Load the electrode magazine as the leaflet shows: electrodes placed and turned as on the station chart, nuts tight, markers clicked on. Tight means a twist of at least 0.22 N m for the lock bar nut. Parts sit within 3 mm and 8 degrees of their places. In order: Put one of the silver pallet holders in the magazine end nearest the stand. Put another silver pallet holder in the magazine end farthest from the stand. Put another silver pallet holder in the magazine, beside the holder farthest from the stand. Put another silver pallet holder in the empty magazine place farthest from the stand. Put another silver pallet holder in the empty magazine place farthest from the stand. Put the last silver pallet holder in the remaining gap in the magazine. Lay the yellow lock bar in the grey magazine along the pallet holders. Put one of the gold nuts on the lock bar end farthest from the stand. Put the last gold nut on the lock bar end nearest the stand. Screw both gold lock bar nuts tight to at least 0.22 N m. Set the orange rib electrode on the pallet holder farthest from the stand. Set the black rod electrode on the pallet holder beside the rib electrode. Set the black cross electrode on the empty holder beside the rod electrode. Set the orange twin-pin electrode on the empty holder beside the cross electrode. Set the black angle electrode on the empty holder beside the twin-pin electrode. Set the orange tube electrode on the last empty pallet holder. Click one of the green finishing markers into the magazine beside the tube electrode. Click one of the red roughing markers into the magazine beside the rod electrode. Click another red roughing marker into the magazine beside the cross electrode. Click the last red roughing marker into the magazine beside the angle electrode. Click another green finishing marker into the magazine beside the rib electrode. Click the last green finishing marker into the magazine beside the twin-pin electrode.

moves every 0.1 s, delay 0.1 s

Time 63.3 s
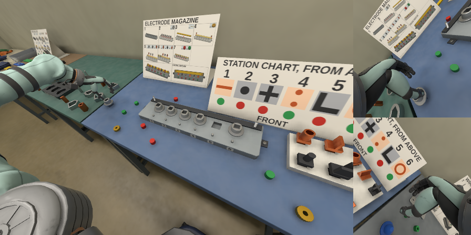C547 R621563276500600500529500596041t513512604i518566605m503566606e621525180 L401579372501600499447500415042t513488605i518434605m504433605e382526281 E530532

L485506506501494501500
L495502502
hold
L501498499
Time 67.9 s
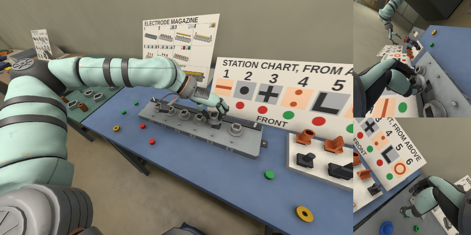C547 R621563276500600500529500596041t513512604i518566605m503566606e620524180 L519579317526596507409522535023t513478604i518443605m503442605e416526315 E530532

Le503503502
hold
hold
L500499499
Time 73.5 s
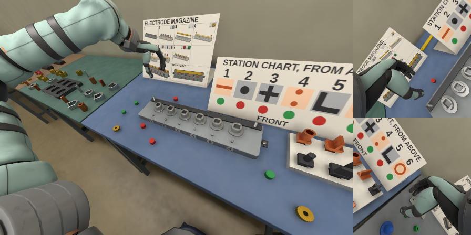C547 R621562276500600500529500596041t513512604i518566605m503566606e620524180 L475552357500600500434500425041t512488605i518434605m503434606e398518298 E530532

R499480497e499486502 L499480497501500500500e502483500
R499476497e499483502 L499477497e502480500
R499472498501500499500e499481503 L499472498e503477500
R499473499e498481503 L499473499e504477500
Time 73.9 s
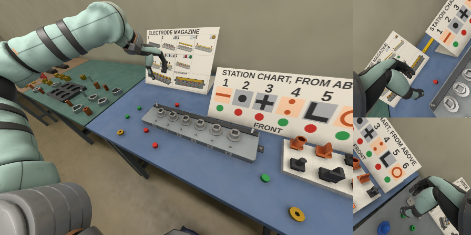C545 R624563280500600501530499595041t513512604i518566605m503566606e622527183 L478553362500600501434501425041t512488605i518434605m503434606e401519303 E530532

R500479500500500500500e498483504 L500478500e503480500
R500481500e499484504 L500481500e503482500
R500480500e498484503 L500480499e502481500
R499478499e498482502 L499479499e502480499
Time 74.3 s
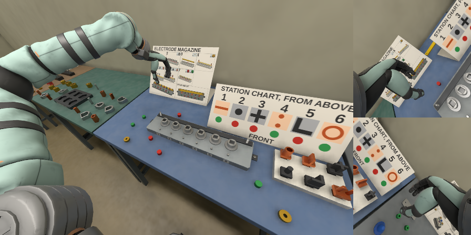C542 R627565285501600501530499595041t513512604i518566605m503566606e624530189 L482555368500600501433501425041t512488605i518434605m503434606e405522309 E530532

R499478499e498482502 L499478499e503480500
R499480499e498483503 L500479499e503481500
R500479499e498482503 L500479500e504481500
R500481500e498484503 L500481500e503483500
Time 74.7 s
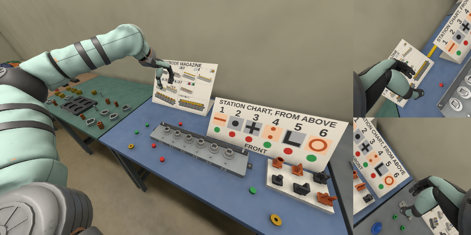C540 R631568291501600501531499595041t513512604i518566605m503566606e626534195 L486558374500600501433501426041t512488605i518434605m503434606e410525315 E530532

R500480500e498484503 L500480499e503484500
R500481499500500500500e498485503 L500481499e503485501
R500481499e498485504 L500481500e504485501
R499481500e498486504 L500481500500500500500e504486501
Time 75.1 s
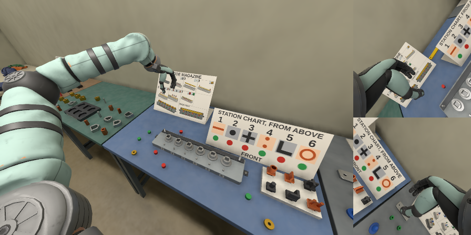C538 R634570294500600501531499595041t513512604i518566605m503566606e627538198 L489560378500600501433501426041t512488605i518434605m503434606e413529319 E530532

R500485500500500500500e498489504 L500485500e504490502
R500491500e499492504 L500491500e503493502
R500497500 L500496500500500500500e503499503
R499499499500500500500 L500499499
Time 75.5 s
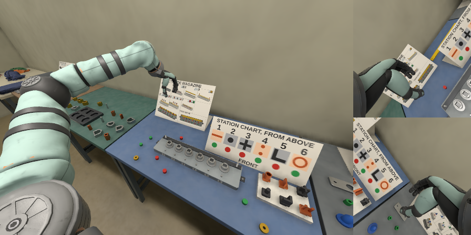C536 R636574299500600500531500595041t513512604i518566605m503566606e629542203 L491564383500600500433500426041t512488605i518434605m503434606e416533324 E530532

L500499499500500500500
R500497499
R500497499500500500500
B500500501
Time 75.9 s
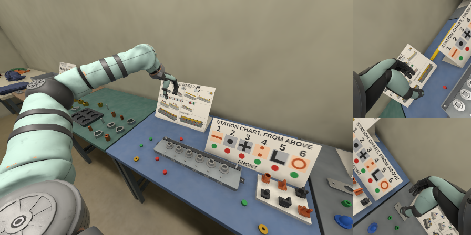C536 R636574299500600500531500595041t513512604i518566605m503566606e629542203 L491564383500600500433500426041t512488605i518434605m503434606e416534324 E530532

B502498507
B504494518
B506490530
B508486541
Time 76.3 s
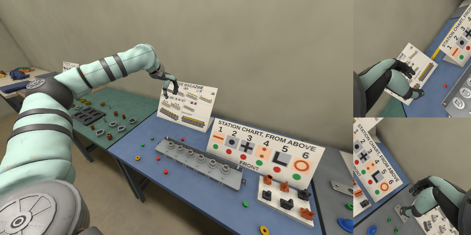C536 R637574299500600500531500595041t513512604i518566605m503566606e631542205 L492564383500600500433500426041t512488605i518434605m503434606e417534323 E530532

B511483550
B513480559
B514478566
B515477571
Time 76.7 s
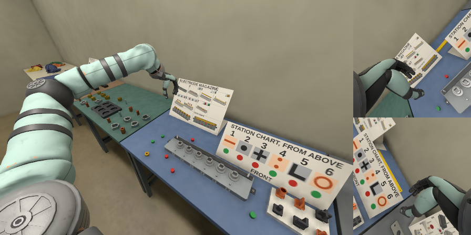C536 R636574299500600500531500595041t513512604i518566605m503566606e631542207 L492564383500600500433500426041t512488605i518434605m503434606e415534322 E530532

B516476575
B517475576
B517475575
B516476573
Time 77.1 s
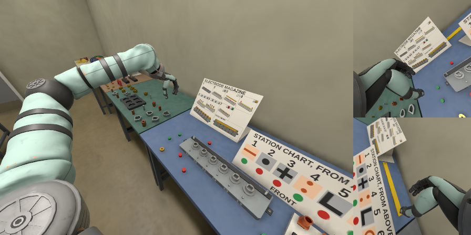C536 R636574299500600500531500595041t513512604i518566605m503566606e631542207 L492564383500600500433500426041t512488605i518434605m503434606e415534322 E530532

B514478568
B513480561
B512483553
B509486543
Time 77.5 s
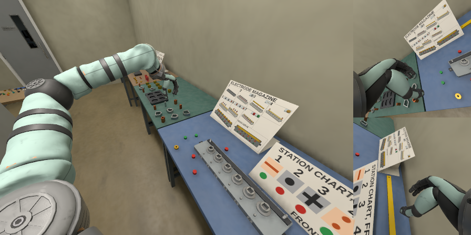C536 R636574299500600500531500595041t513512604i518566605m503566606e628542203 L491564383500600500433500426041t512488605i518434605m503434606e416534324 E530532

B506489532
B504493521
B502497510
hold
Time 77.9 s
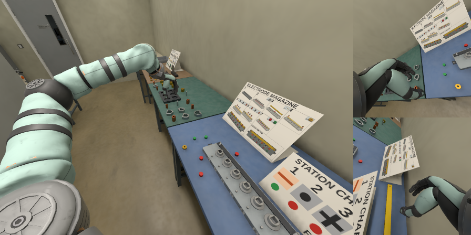C536 R636574299500600500531500595041t513512604i518566605m503566606e628542203 L491564383500600500433500426041t512488605i518434605m503434606e416534323 E530532

hold
hold
hold
hold
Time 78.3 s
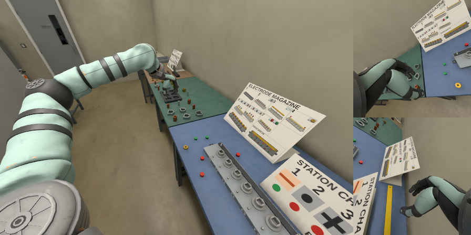C536 R636574299500600500531500595041t513512604i518566605m503566606e629542203 L492564383500600500433500426041t512488605i518434605m503434606e417534324 E530532

hold
hold
hold
E493504
E470515
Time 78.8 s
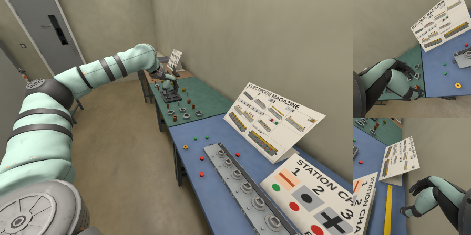C536 R636574299500600500531500595041t513512604i518566605m503566606e629542203 L491564383500600500433500426041t512488605i518434605m503434606e416534324 E530532

E438531
E408547
E391555
E394554
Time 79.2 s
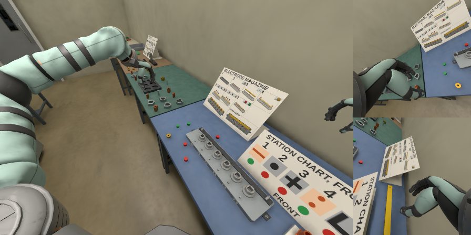C545 R612571334500600500504500600041t513512604i518566605m503566606e630538240 L449561376500600500455500410041t512488605i518434605m503434606e393531298 E515540

E416542
hold
hold
hold
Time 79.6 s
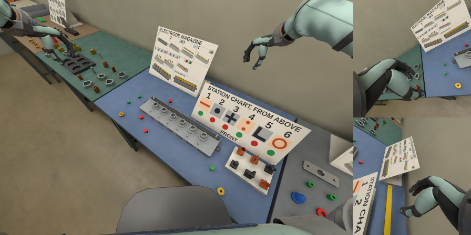C555 R571567367500600500471500596041t513512604i518566605m503566606e619535284 L404557353500600500487500401041t512488605i518434605m503434606e376527262 E496549

hold
hold
hold
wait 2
Re498489500 Le501501503
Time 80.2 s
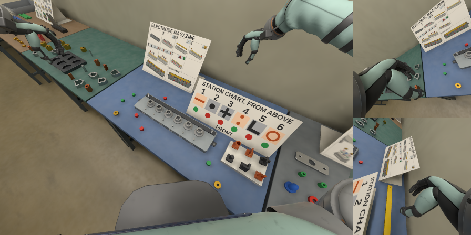C555 R568567369500600500469500595041t513512604i518566605m503566606e618535287 L401557351500600500489500401041t512488605i518434605m503434606e375527259 E494550

Re497480498
Re497480497
Re495480499
Re495481498
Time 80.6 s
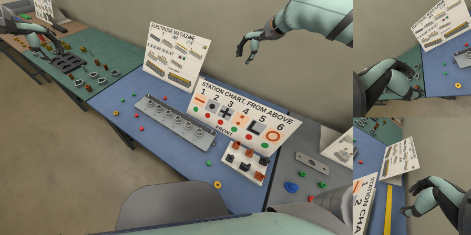C555 R567567369500600500469500595041t513512604i518566605m503566606e617526285 L401557351500600500489500401041t512488605i518434605m503434606e375527259 E494550

Re494480498
Re493481499
Re493485501
hold
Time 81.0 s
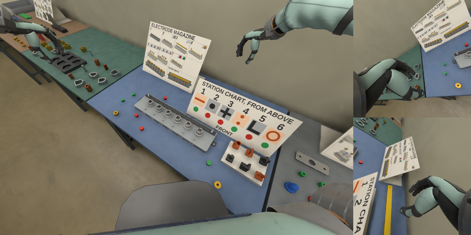C555 R568567369500600500469500595041t513512604i518566605m503566606e615518284 L401557351500600500489500401041t512488605i518434605m503434606e375527259 E494550

hold
R502501499500501500500
R507512503500508500500t500494500i500506500m501506500
R514525507500515500500t500489500i500512500m501511500
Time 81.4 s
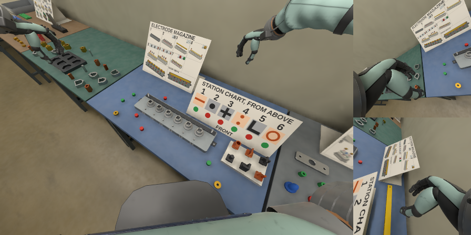C555 R569570369500600500474500597044t513511604i518567606m503568606e615518284 L401557351500600500489500401041t512488605i518434605m503434606e375527259 E494550

R520539511500523500500t500484500i500516500m500516500
R525550514500528500500t500483499i500514500m500517500
R526556515501529500500i500509499m500512499e487514521
R525558515501529499500t500494499i500506499e483518525
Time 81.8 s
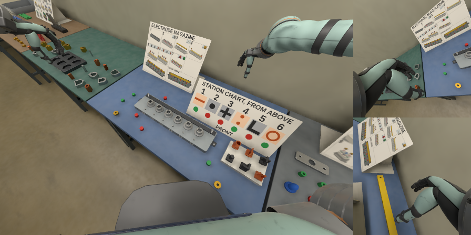C555 R579591375499600499513501599080t513492604i518585605m503587606e611523290 L401557351500600500489500401041t512488605i518434605m503434606e375527259 E494550

R523557513501527499500
R521558512501524499500t500499500m500501500
R518558510501520500500
R514555507501516500500
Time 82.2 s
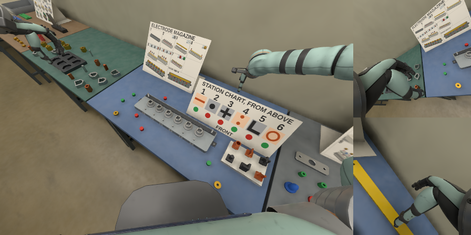C555 R587614381500600499544501590080t513490603i518588605m504589605e606532298 L401557351500600500489500401041t512488605i518434605m503434606e375527259 E494550

R508543503501510499500
R503530501501505499500e486520510
R501515499
hold
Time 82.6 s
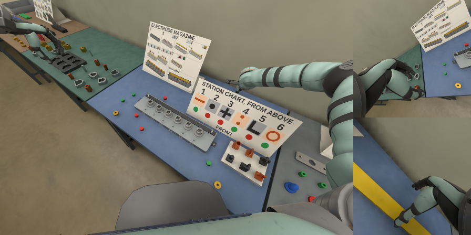C555 R590631382500600500556500583080t513489603i518587605m504590605e599545305 L401557351500600500489500401041t512488605i518434605m503434606e375527258 E494550

R500499499
hold
hold
R500503499
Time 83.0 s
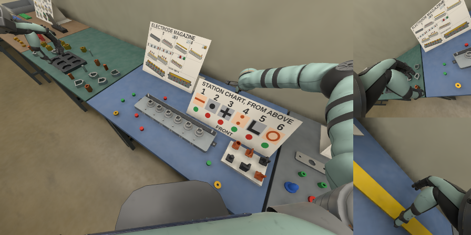C555 R590631383500600500556500583080t513489603i518587605m504590605e599545305 L401557351500600500489500401041t512488605i518434605m503434606e375527259 E494550

R500507498
R500509498
R500509498
R500508499
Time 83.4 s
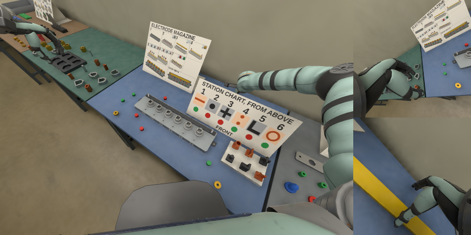C555 R590635382500600500555500583080t513489603i518587605m504590605e598547305 L401557351500600500489500401041t512488605i518434605m503434606e375527259 E494550

R500507499
R500506499
R500503499
R500501499
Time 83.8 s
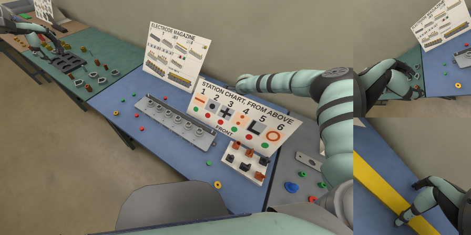C555 R590639382500600500556500583080t513489603i518587605m504590605e597550306 L401557351500600500489500401041t512488605i518434605m503434606e375527259 E494550

hold
hold
Rt500504501i500497500m500497500
Rt500510501i500492500m500491500
Rt500513501i500489500m500488500
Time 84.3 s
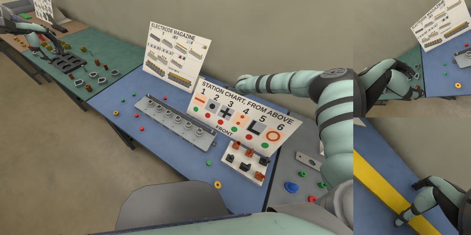C555 R590639382500600500555500583080t513491604i518585606m504588605e597551306 L401557351500600500489500401041t512488605i518434605m503434606e375527259 E494550

Rt500507501i500492499m500488500
Rt500497500i500491499m500488500
R501499499t500496500i500501500m500499500
Rt500505500i500496500m500499500
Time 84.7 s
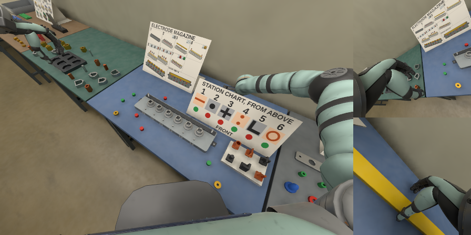C555 R590639382500600500556500583063t513498606i518574605m504574605e597550306 L401557351500600500489500401041t512488605i518434605m503434606e376527259 E494550

Rt500512501i500494500m500499500
Rt500500499i500498500
Rt500494499i500496500m500495500
Rm500495500
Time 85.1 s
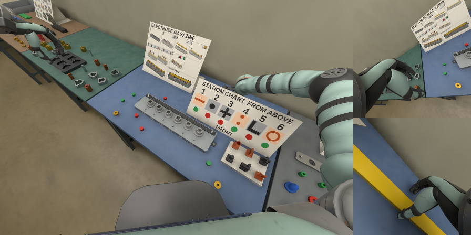C555 R590639382500600500555500583058t512500605i518569605m504572605e597550306 L401557351500600500489500401041t512488605i518434605m503434606e375527259 E494550

Rt500502500i500498500m500499500
Rt501516501i500493499m500498499
Rt500501500i500499500m500498500
Rt500501499i500501500
